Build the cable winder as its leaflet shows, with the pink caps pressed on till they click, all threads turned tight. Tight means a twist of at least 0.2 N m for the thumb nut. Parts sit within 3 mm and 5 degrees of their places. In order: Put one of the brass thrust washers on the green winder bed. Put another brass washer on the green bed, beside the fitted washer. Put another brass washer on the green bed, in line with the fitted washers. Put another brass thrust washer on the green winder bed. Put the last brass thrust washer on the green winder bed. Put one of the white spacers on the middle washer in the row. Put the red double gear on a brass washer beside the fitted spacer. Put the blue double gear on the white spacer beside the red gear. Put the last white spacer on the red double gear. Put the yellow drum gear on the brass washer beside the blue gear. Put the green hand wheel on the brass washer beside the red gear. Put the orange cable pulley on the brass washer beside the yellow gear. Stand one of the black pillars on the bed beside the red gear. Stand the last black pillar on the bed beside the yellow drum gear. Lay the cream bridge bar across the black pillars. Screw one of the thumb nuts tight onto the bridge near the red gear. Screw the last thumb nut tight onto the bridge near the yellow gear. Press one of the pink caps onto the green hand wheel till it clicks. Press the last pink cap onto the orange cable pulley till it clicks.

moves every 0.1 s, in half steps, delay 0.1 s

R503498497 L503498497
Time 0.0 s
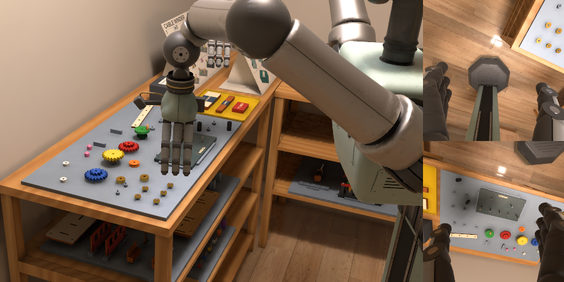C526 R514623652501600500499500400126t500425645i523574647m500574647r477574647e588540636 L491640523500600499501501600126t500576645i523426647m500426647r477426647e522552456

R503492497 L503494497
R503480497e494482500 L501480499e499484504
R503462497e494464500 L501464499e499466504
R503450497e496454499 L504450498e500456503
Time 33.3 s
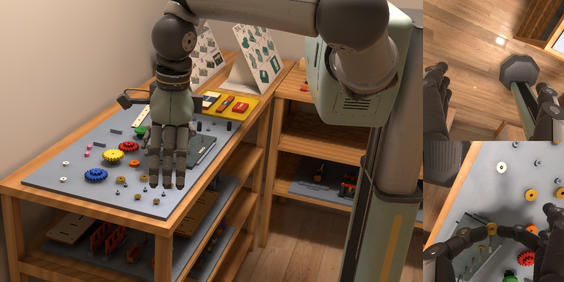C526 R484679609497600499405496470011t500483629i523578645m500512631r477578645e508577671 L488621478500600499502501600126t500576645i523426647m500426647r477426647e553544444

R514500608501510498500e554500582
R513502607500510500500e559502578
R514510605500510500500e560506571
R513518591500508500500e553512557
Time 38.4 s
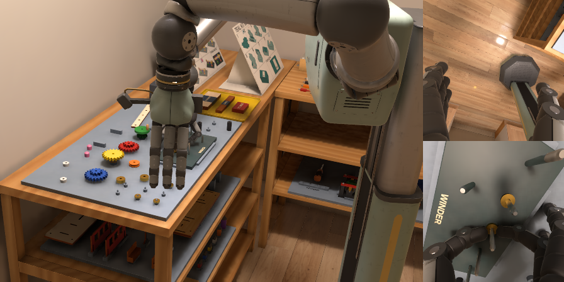C526 R488698646497600499402497482011t500483629i523578645m500511631r477578645e528586698 L488621478500600499502501600126t500576645i523426647m500426647r477426647e553543444

Rt500499500i500501500m500501500r500501500
Ri500501500r500501500
Rt500498500
R503500500m500502500
Rt500496500m500503500
Rt500494500i500509496m500508500r500509496
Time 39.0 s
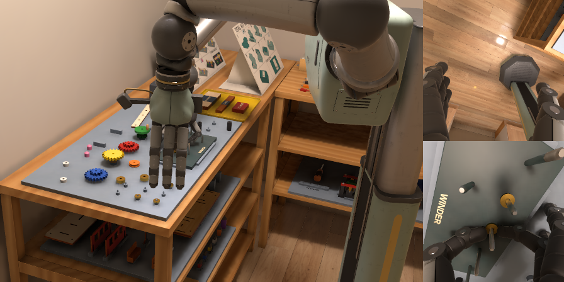C526 R488698646497600499402497482014t500482629i523579645m500513631r477579645e528586698 L488621478500600499502501600126t500576645i523426647m500426647r477426647e553543444

Rt500494500i500514492m500509500r500514492
Rt500496500i500514492r500514492
Ri500513491r500513491
Ri500512491r500512491
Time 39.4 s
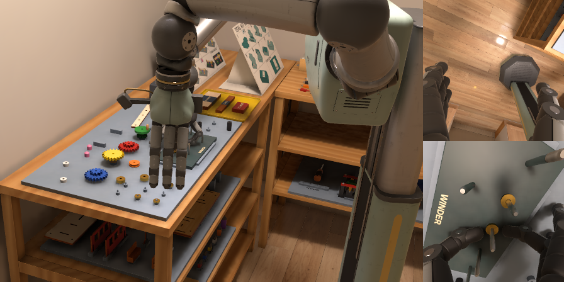C526 R488698646497600499402497482027t500476629i523591638m500521631r477591638e528586698 L488621478500600499502501600126t500576645i523426647m500426647r477426647e553543444

hold
Ri500506495r500506495
Rt500501500
R502492501
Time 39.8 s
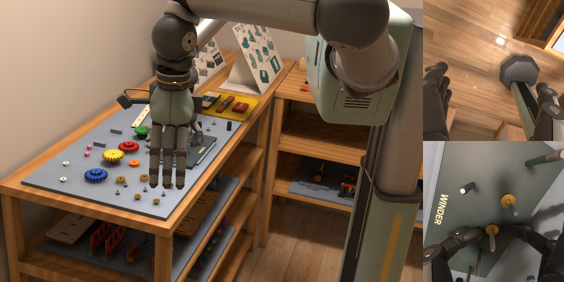C526 R488698646497600499402497482029t500476629i523601630m500522631r477601630e528586698 L488621478500600499502501600126t500576645i523426647m500426647r477426647e553543444

R503482500
R501462498
R501442496500496500500
R502432480498486499500
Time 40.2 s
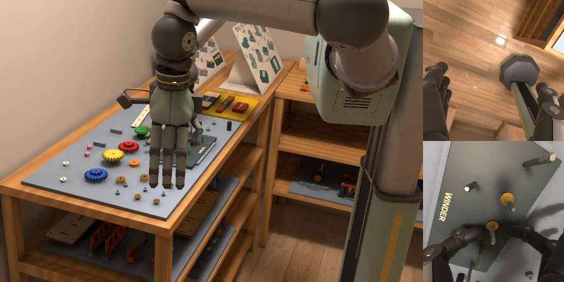C526 R488692646496600499402496482028t500476629i523602629m500522631r477602629e529583699 L488621478500600499502501600126t500576645i523426647m500426647r477426647e553543444

R500434460500472500500
R497450434500450500500e461470460
R496470411501434498500e442474441
R493486393500422500500e433484422
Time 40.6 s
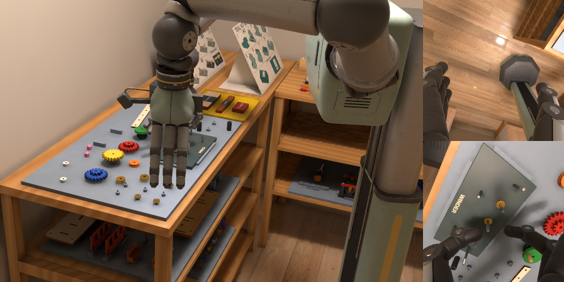C526 R487680635497600498411496455028t500477629i523602629m500522631r477602629e522577692 L488621478500600499502501600126t500576645i523426647m500426647r477426647e553543444

R494498386500416500500e430492410
R495514387500416500500e434500405
R495526387500416500500
R496542390499418502500
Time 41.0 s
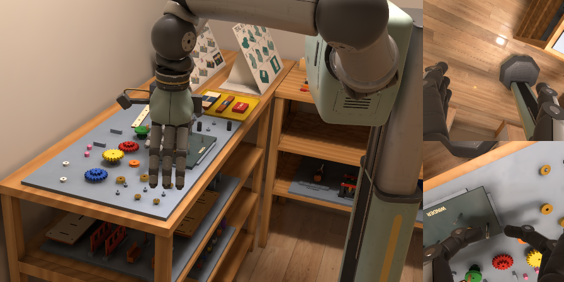C526 R486681614499600497447497415028t500477629i523602629m500522631r477602629e511576677 L488621478500600499502501600126t500576645i523426647m500426647r477426647e553543444

R496554393499420502500
R495554408499430502500
R497546428499444502500e476520418
R499530456499466502500
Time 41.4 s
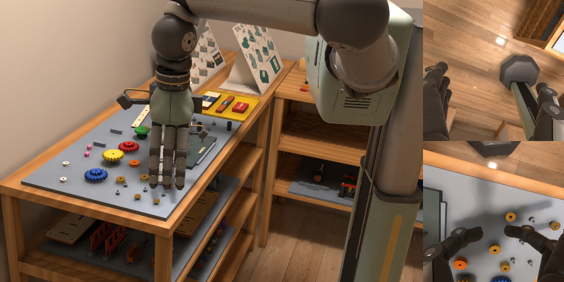C526 R484693588501600497508497400028t500477629i523602629m500522631r477602629e500582650 L488621477500600499502501600126t500576645i523426647m500426647r477426647e553543444

R500514479499484502500
hold
R502500501500498500500
hold
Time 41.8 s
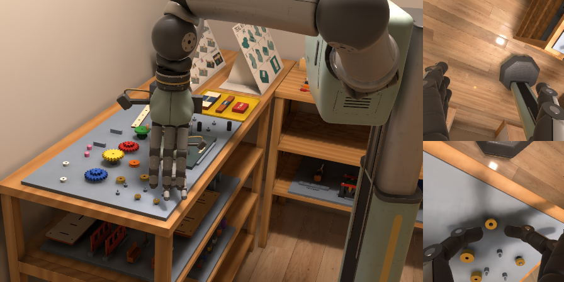C526 R484696584501600497520497402028t500477629i523602629m500522631r477602629e500583647 L488621478500600499502501600126t500576645i523426647m500426647r477426647e553543444

hold
R505502504
R506506505
R505510504
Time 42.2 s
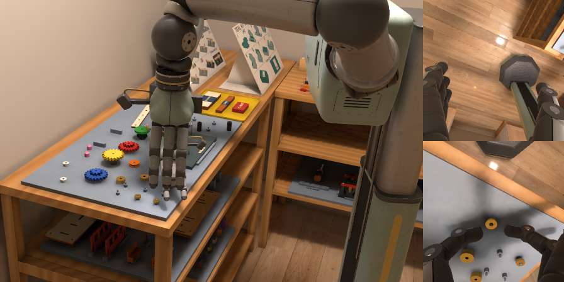C526 R484697584501600497521497402028t500477629i523602629m500522631r477602629e500584647 L488621477500600499502501600126t500576645i523426647m500426647r477426647e553543444

R503510503
R502508501
R502506501
hold
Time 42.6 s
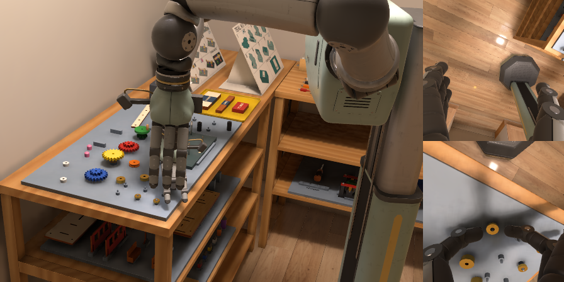C526 R485699584501600497520497402028t500477629i523602629m500522631r477602629e500585647 L488621478500600499502501600126t500576645i523426647m500426647r477426647e553543444

hold
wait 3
R502498504
hold
hold
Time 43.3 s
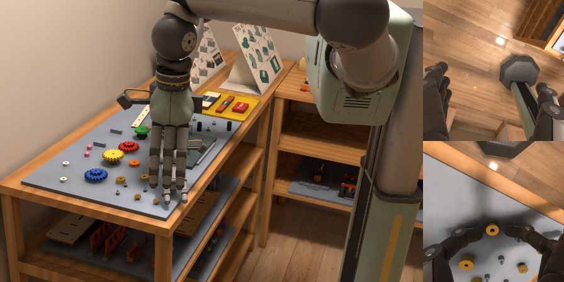C526 R485699584501600497520497402028t500477629i523602629m500522631r477602629e500585647 L488621478500600499502501600126t500576645i523426647m500426647r477426647e553543444

hold
Rt500503500m500496500
R503498500t500505500m500495500
Rm500495500
Rt500504500m500495500
Rt500503500m500495500
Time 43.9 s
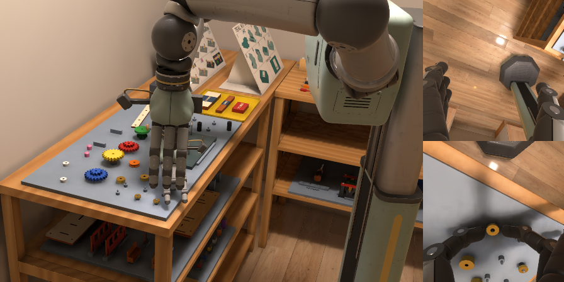C526 R485699584501600497520497402021t500480629i523602629m500518631r477602629e500585647 L488621478500600499502501600126t500576645i523426647m500426647r477426647e553543444

Rt500503500m500495500
Rt500503500m500495500
Rt500504500m500495500
Rt500499499m500499499
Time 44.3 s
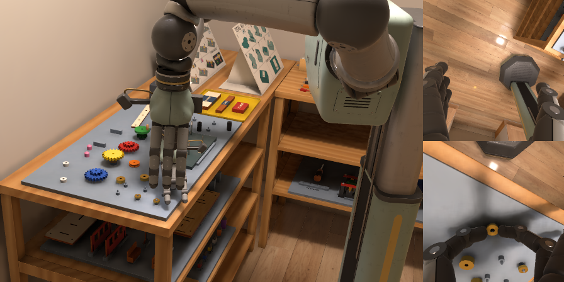C526 R485699584501600497520497402012t500483629i523602629m500513631r477602629e500585647 L488621478500600499502501600126t500576645i523426647m500426647r477426647e553543444

R502500501t500501498i500499501m500496497r500499501
Rt500502497i500495505m500495496r500495505
Ri500494505m500496498r500494505
Rt500504499i500494505m500495498r500494505
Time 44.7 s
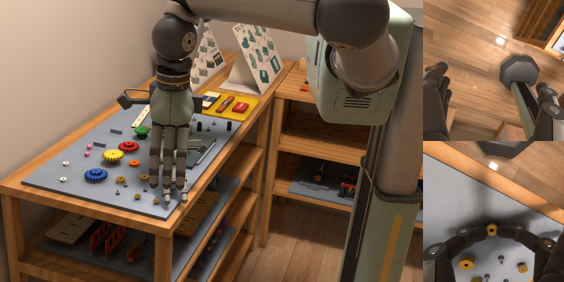C526 R485699584501600497520497402011t500483628i523600631m500512630r477600631e500585647 L488621478500600499502501600126t500576645i523426647m500426647r477426647e553543444

Rt500504499i500494505m500494498r500494505
Rt500505498i500494505m500493497r500494505
Ri500493505m500492496r500493505
Rt500506498i500496503r500496503
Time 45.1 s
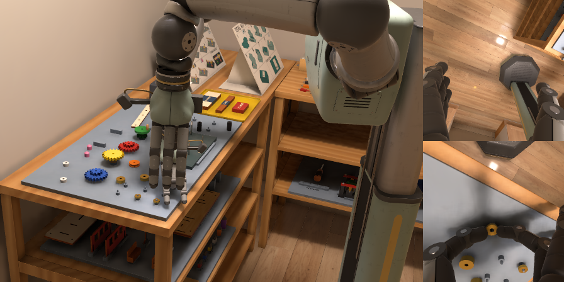C526 R485699584501600497520497402011t500483629i523595636m500512630r477595636e500585647 L488621478500600499502501600126t500576645i523426647m500426647r477426647e553543444

hold
Ri500498502r500497502
R502496501i500498501r500498501
R502492501
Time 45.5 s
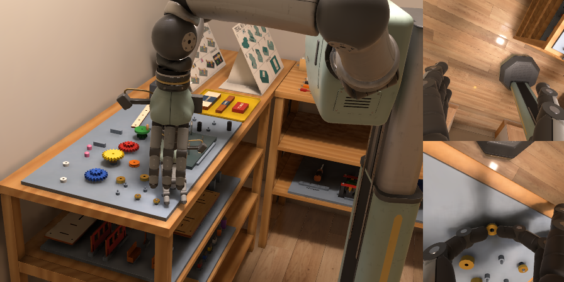C526 R485699584501600497520497402011t500483629i523589640m500512630r477589640e500585647 L488621478500600499502501600126t500576645i523426647m500426647r477426647e553543444

R502478501t500505497i500498501r500499500
R503456503i500496502r500497502
R503440505499502502500r500495503
R505430512500506500500i500496502
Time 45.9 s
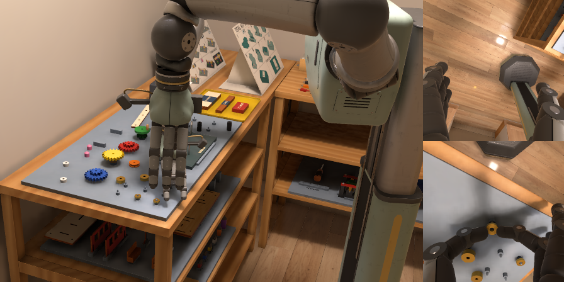C526 R485694584501600497520497402011t500484629i523587641m500512630r477587641e500582648 L488621478500600499502501600126t500576645i523426647m500426647r477426647e553543444

R505432528498518499500i500496502r500498501e511456533
R506438551498532499500
R510456573500544500500i500496502r500499500
R513476591500556500500
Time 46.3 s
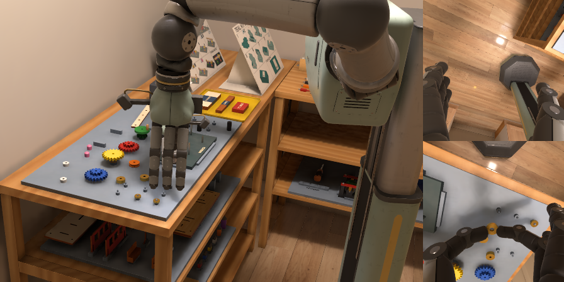C526 R485679592500600496503496400011t500484629i523582643m500512630r477584643e504573661 L488621477500600500502500600126t500576645i523426647m500426647r477426647e553543444

R512490601500564500500i500497501r500498501
R513496607501566498500r500497501e544504589
R514500608500566497500e551504585
R514500608500566500500i500499500m500492496r500497501e558506585
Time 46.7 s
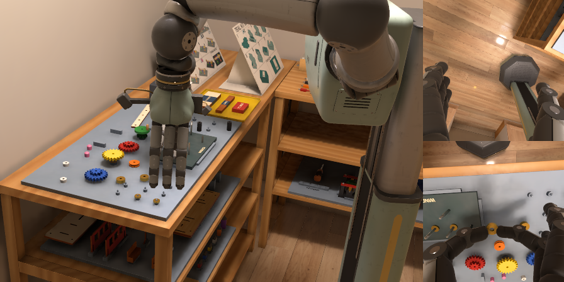C526 R487677611499600497463496407011t500484629i523579645m500512630r477582643e511573676 L488621478500600499502501600126t500576645i523426647m500426647r477426647e553543444

R513500607500566500500r500497501e564510582
R514502608500568500500e566510574
R514512605500568500500e565514565
R512522601500564500500
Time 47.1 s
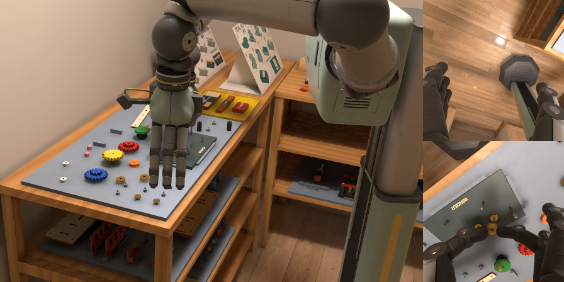C526 R490677634497600497422496437011t500484629i523578645m500512630r477578645e525575695 L488621478500600499502501600126t500576645i523426647m500426647r477426647e553543444

R512532590501556498500
R509536572501544498500
R504530546500530500500
R504518525502516501500
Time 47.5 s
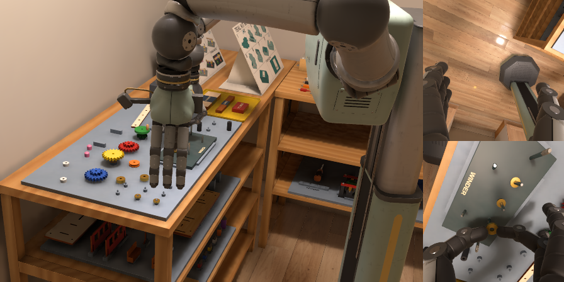C526 R492683654497600499403497475010t500484629i523578645m500512630r477578645e537580705 L488621478500600499502501600126t500576645i523426647m500426647r477426647e553543444

R502508510502506501500
hold
hold
R503498500
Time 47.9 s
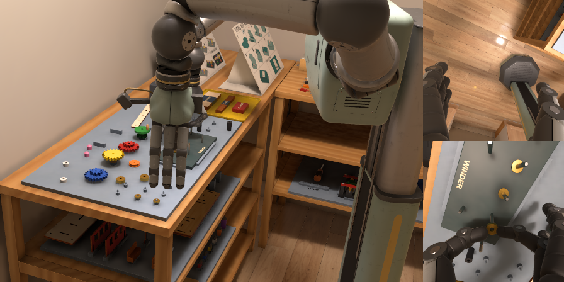C526 R492686657497600499402497482010t500484629i523578645m500512630r477578645e539581706 L488621478500600499502501600126t500576645i523426647m500426647r477426647e553543444

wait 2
R500500500
R500502500
R501504498
R501506498
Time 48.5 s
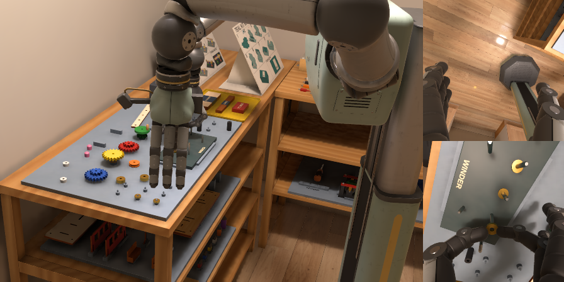C526 R492687657497600499402497482010t500484629i523578645m500512630r477578645e539581706 L488621478500600499502501600126t500576645i523426647m500426647r477426647e553543444

R503506500
R502504501
R502504501
R503506500
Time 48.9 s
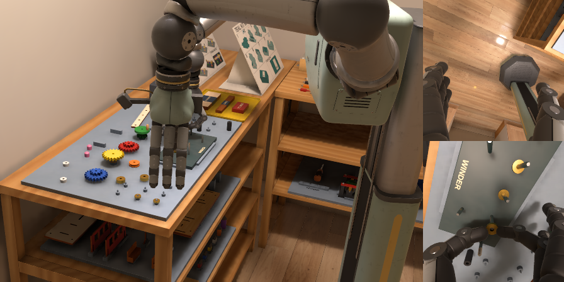C526 R492688657497600499402497482010t500484629i523578645m500512630r477578645e539582706 L488621478500600499502501600126t500576645i523426647m500426647r477426647e553543444

R503508500
R502510501
R502510501
R503510500
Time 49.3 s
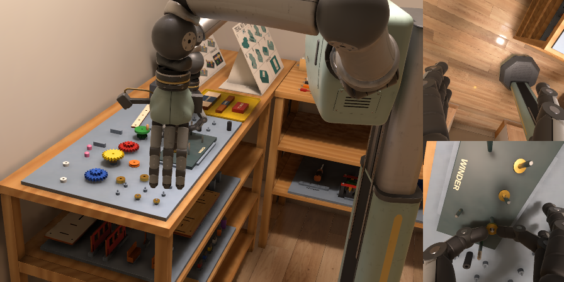C526 R492690657497600499402497482010t500484629i523578645m500512630r477578645e538583706 L488621478500600499502501600126t500576645i523426647m500426647r477426647e553543444

R503510500
R502510501
R503508500
R503508500
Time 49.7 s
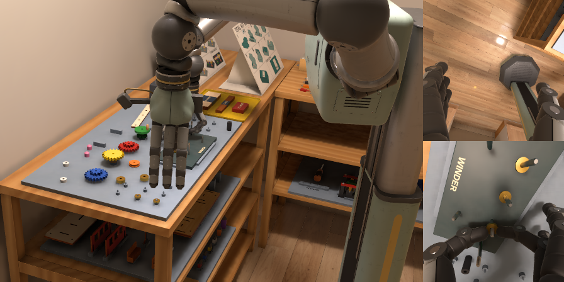C526 R492693657497600499402497482010t500484629i523578645m500512630r477578645e538584705 L488621478500600499502501600126t500576645i523426647m500426647r477426647e553543444

R503510500e491498495
R500510500
R500510500
R503510500
